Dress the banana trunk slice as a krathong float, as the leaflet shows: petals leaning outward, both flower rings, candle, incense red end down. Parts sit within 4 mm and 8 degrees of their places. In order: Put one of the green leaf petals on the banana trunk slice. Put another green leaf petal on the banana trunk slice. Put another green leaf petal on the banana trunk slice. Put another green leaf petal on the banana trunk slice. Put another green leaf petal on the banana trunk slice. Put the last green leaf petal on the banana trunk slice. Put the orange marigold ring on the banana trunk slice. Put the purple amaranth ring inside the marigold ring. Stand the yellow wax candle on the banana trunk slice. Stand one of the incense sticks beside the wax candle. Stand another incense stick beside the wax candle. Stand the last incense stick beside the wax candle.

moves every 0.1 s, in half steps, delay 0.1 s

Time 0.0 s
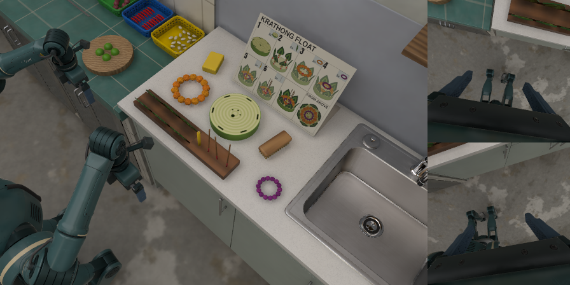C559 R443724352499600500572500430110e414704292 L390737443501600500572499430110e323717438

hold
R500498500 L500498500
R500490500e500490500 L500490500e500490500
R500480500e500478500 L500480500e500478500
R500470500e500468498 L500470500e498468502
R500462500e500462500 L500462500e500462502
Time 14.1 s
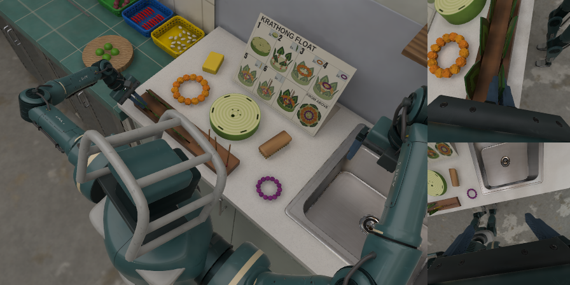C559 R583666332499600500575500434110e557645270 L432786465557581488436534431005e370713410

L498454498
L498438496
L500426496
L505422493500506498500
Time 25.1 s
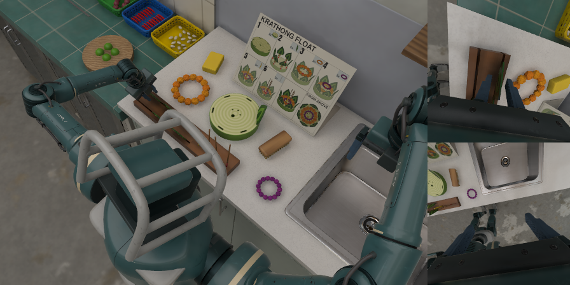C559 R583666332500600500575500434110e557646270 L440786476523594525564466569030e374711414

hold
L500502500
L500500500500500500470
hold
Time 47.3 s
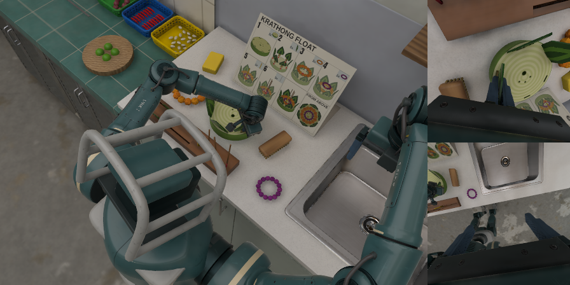C559 R583666332499600500575500434110e557645270 L528781435490596528468471590005e463705430

L500512500
L500512500
L500512500
L500510500
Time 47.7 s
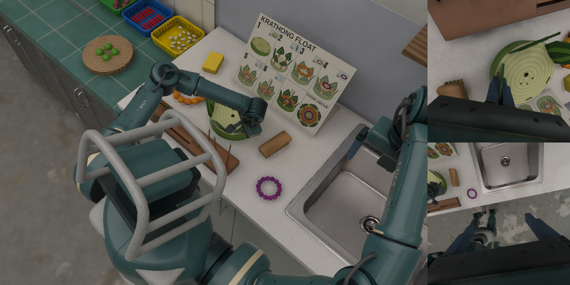C559 R583666332500600500575500434110e557645270 L528783435490596528468471590005e464706429

L500510500
L500508500
L500500500
hold
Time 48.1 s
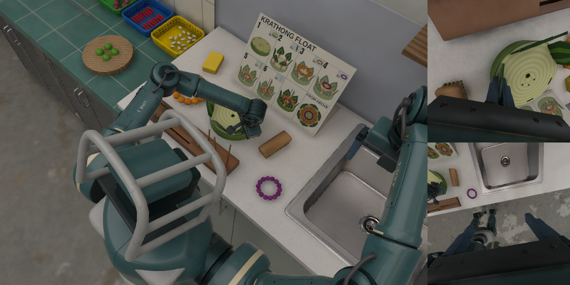C559 R583666332500600500575500434110e557645270 L528784435490596528468470590005e464707429

hold
hold
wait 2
L500500500500500500514
hold
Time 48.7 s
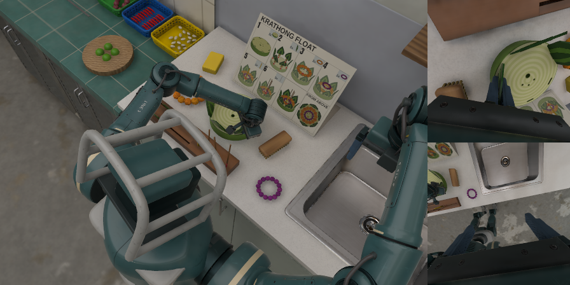C559 R583666332499600500575500434110e557645270 L528784435490596528468471590006e464707429

hold
hold
hold
L500490498
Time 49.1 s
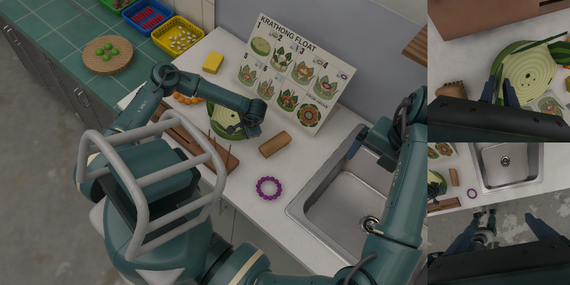C559 R583666332499600500575500434110e557645270 L528784435490596528468471590019e464707429

L501474492
L507452485
L508430481500498500511
L504416476
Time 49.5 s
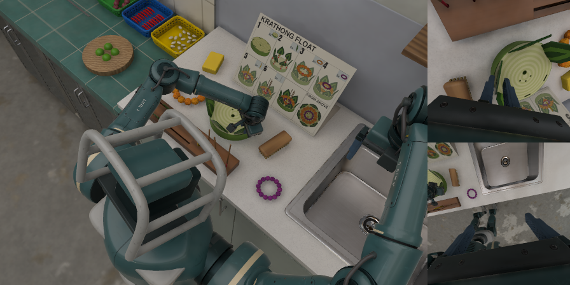C559 R583666332499600500575500434110e557645270 L529774432490596528467471590024e464702429

L495412474
L462426486
L416450500498496500500
L387478511493474495500
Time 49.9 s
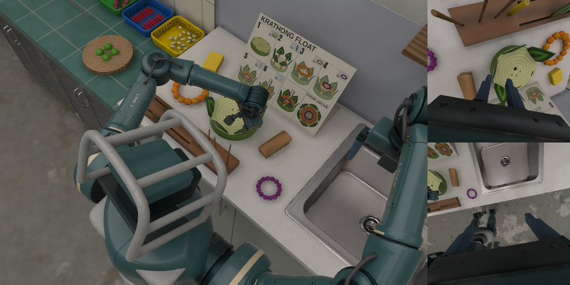C559 R583666332499600500575500434110e557645270 L521759429490596527466471590030e454693432

L381502516487446485500
L393516514486428479500e373514520
L407518511486422477500e382516507
L419516510490420477500
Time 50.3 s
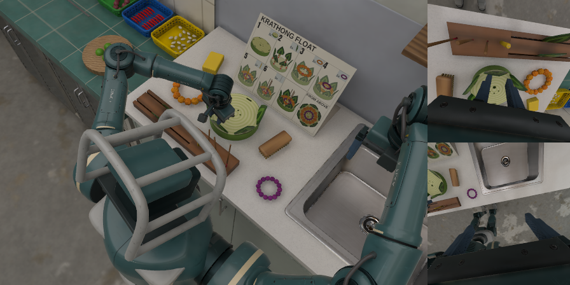C559 R583666332499600500575500434110e557645270 L497760432495599514425487565030e427695436

L425514511494420477500
L431512513499422474500
L431512515503422474500
L429512515508422475500
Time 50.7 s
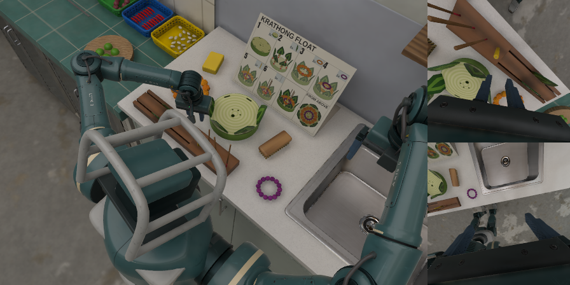C559 R583666332499600500575500434110e557645270 L481763434507599513401506511030e403701432

L427510515510420477500
L423512518514420479500
L416512520518422480500
L410514521519428484500
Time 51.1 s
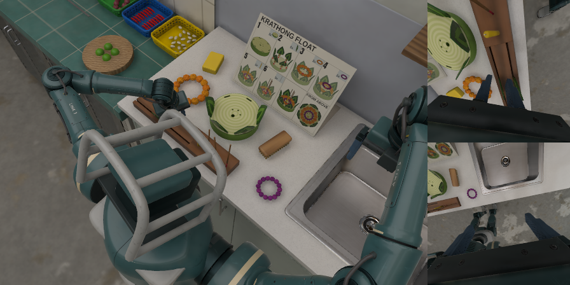C559 R583666332499600500575500434110e557645270 L464766438511595530414525455030e383708422

L407518519517436490500
L425518517514454495500
L455514512508476497500
L478510506
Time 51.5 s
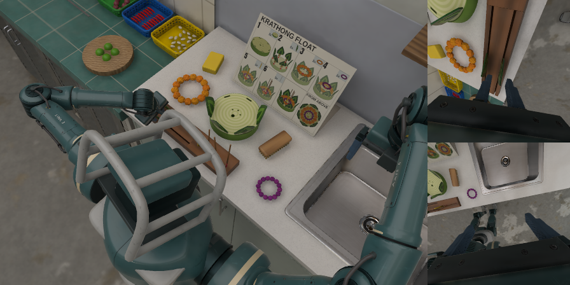C559 R583666332499600500575500434110e557645270 L448769442504591542437535431030e372711411

hold
hold
L500502502
L501516508
L499530514
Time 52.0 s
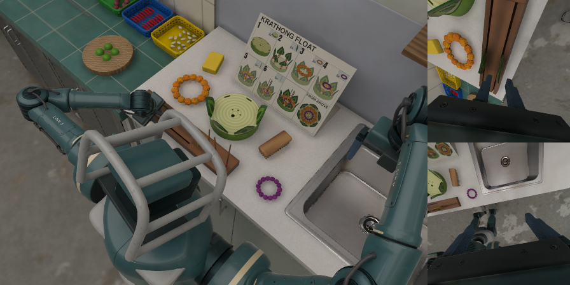C559 R583666332499600500575500434110e557645270 L447770442504591542437535431030e371711411

L500544518498498500500
L502550522
L502552524
L502548522
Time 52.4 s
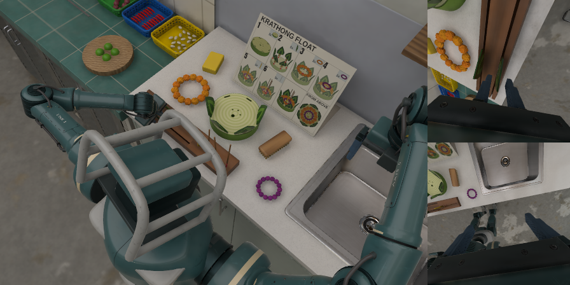C559 R583666332500600500575500434110e557645270 L447780447503591541437534430030e374711414

L502536516
L501522510
L498512504
hold
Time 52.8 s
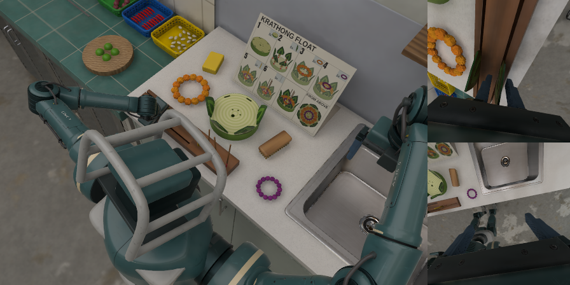C559 R583666332500600500575500434110e557645270 L448787450503591541437534430030e376712416

hold
L500498500500500500470
hold
hold
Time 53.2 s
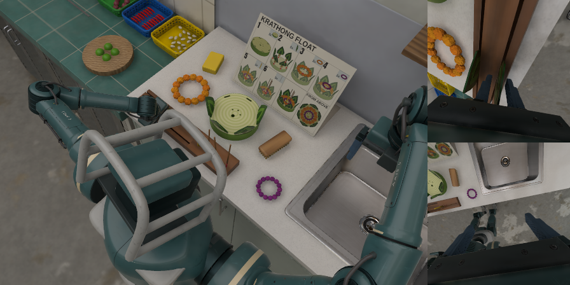C559 R583666332500600500575500434110e557645270 L447787450503591542437534430026e376712416

hold
hold
hold
hold
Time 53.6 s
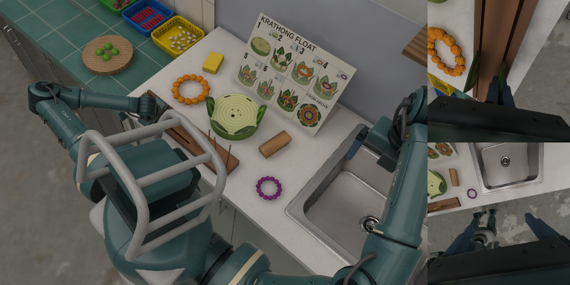C559 R583666332499600500575500434110e557645270 L447787450503591542437534430005e376712416

hold
L500488500
L500474500
L498456498
L498440498
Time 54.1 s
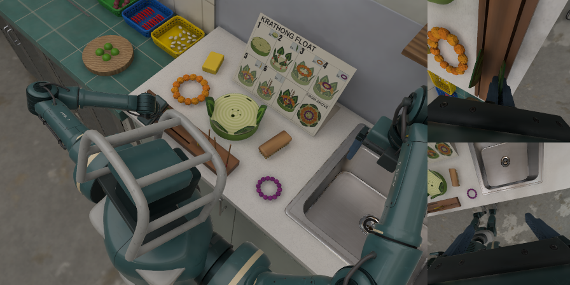C559 R583666332499600500575500434110e557645270 L447782450503591542437534430005e374711414

L498432496500504500500
L500428498500510500500
L509414507500526500500
L520404518498542502500
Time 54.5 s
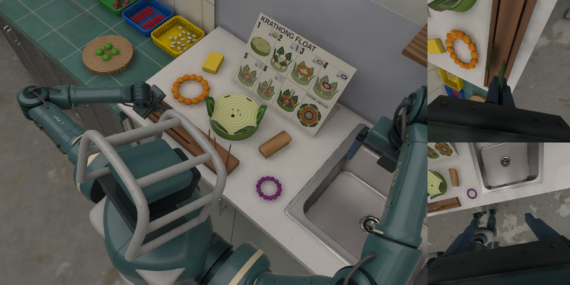C559 R583666332499600500575500434110e557645270 L448765450508591541430534437005e371711410

L542418542498556502500
L565442566500568502500
L576476575500576502500
Re500498500 L577504573500578502500e555476549
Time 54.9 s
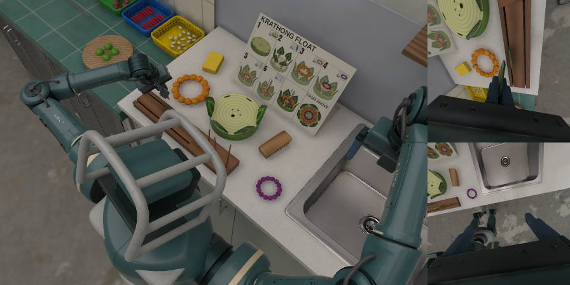C559 R583666332500600500575500434110e557645270 L460752462524592532408532477005e378708417

L581518564502580500500
L584518556502578500500
L591524543502578502500
L596524535502578502500
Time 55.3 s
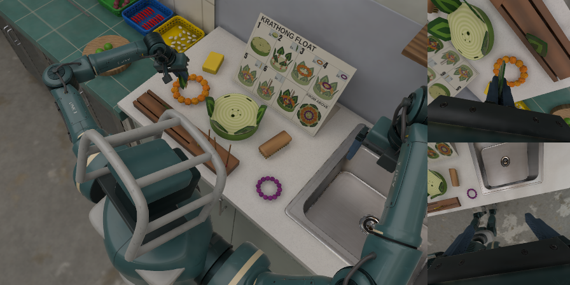C559 R583666332500600500575500434110e557645270 L479755475537592513411532533005e394704429

L603526524502580502500
L608528514504578500500
L609540507504574500500
L603552506502566502500
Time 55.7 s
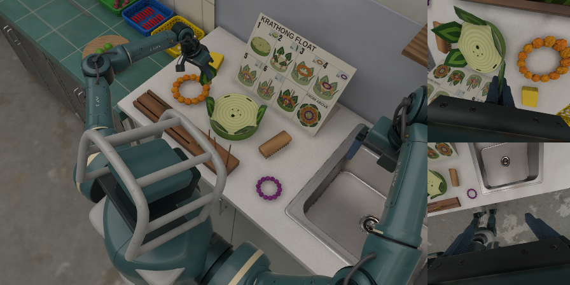C559 R583666332500600500575500434110e557645270 L502761479538592492444530577005e422706437

L577562503502550502500
L548566499502532500500
L520552500502516500500
L506530499502508500500
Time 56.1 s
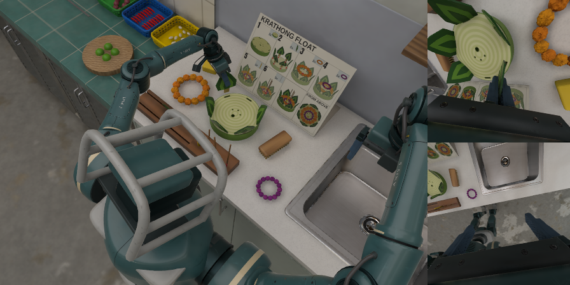C559 R583666332500600500575500434110e557645270 L514773479534592482467530589005e442714436

L500512500
L498504500
hold
hold
L500502500
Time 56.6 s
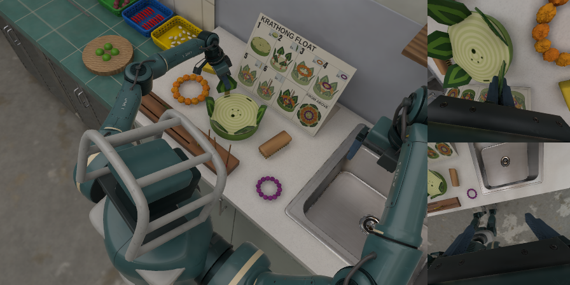C559 R583666332500600500575500434110e557645270 L514775479534592482468529590005e443714436

L500504500
L502508500
L502510500
L500510500
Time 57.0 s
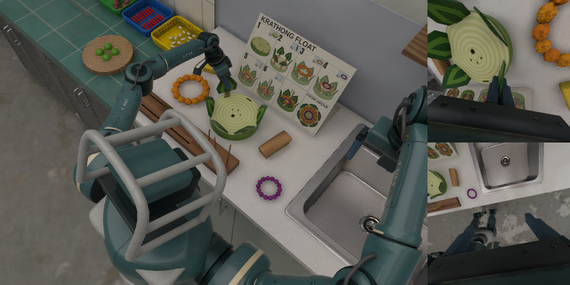C559 R583666332499600500575500434110e557645270 L514777479534592482468529590005e443715436

L500510502
L500510500
L500510500
L500510500
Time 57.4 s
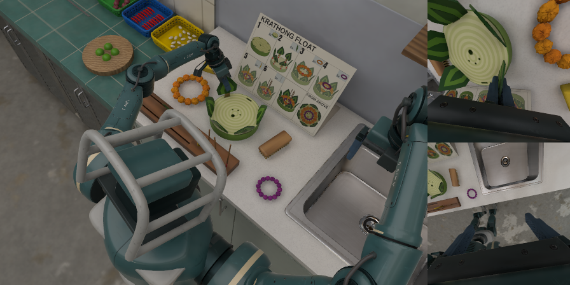C559 R583666332499600500575500434110e557645270 L514779479534592482468529590005e444716436

L502510500
L500510500
L500510500
L500510500
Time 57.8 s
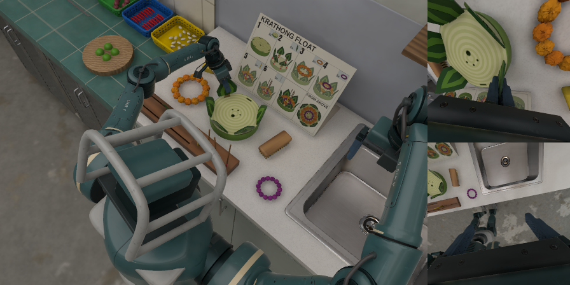C559 R583666332499600500575500434110e557645270 L514781479534592482468529590005e444717436

L500510500
L500510500
L500510500
L500510500
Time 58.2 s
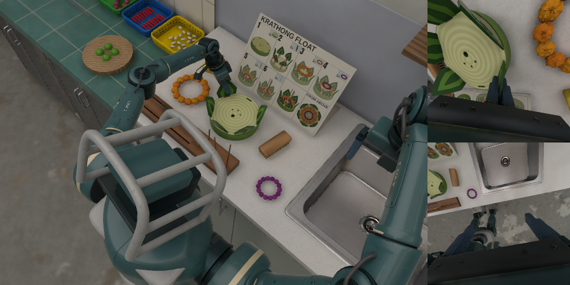C559 R583666332500600500575500434110e557645270 L514783479534592482468529590005e445719435

L500510500
L500510500
hold
hold
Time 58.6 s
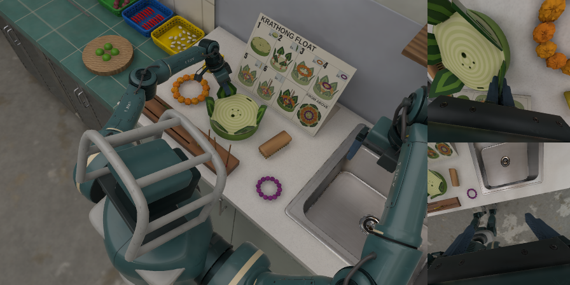C559 R583666332500600500575500434110e557645270 L514784479534592482468529590005e445719435

hold
L500500500
hold
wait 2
L500502502500500500514
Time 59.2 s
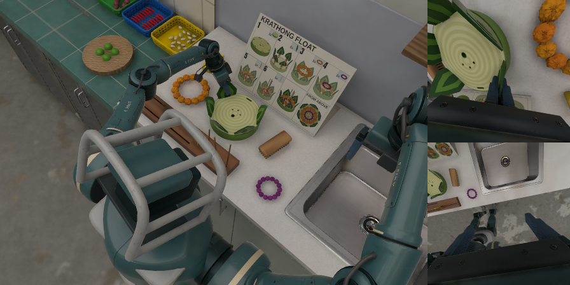C559 R583666332499600500575500434110e557645270 L514784479534592482468529590005e445719435

hold
L500500500
hold
L498494500
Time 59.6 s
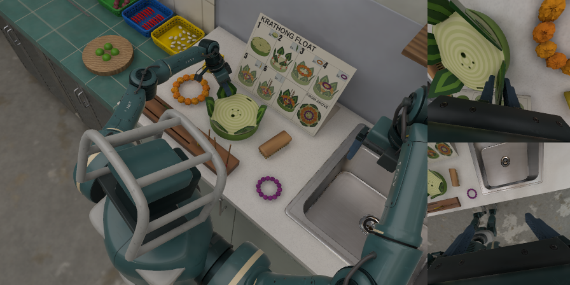C559 R583666332499600500575500434110e557645270 L514785479534592482468529590019e445719435

L494484503
L487468507
L479446510
L475432512
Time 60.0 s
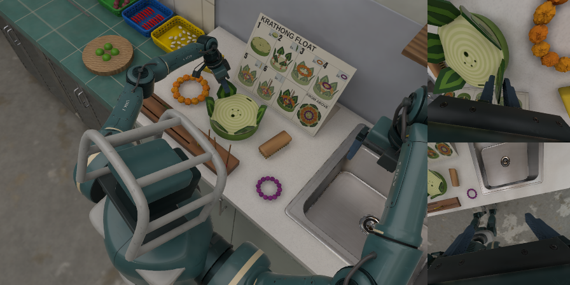C559 R583666332499600500575500434110e557645270 L512777481534592482468529590019e442716436

L469424515500498504500
L456430506499494510540
L427452489498486524540
L401478472498478538540
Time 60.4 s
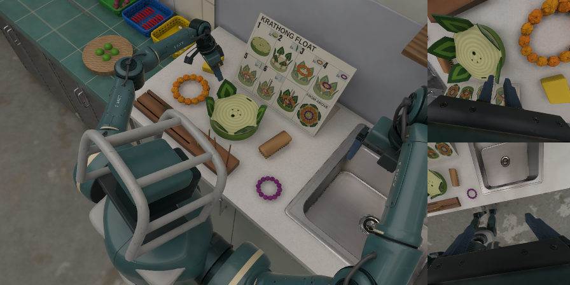C559 R583666332499600500575500434110e557645270 L501763481527595484460526588031e433707437

L389508455497474549540
L386530447493470555540
L386542445489470555540
L394542446489472549537e470498497
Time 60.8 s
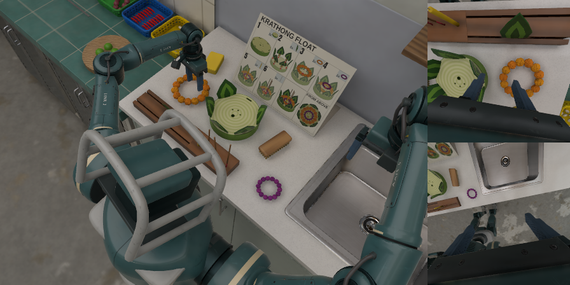C559 R583666332499600500575500434110e557645270 L476768470493598482436510576067e420704437

L409540451490478537500
L432534462492486525500
L459526476495494513500
L483516488
